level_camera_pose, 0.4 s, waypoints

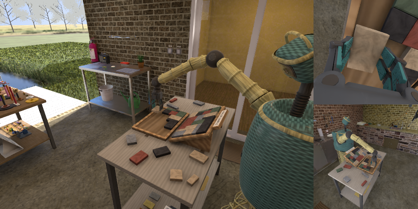R -5 668 1342, 0 100 -1, 88 0 -48, 65. Base. Camera 756, -1 43 90, 100 1 0
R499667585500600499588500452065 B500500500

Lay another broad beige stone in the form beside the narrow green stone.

R506669601500600499586500449055
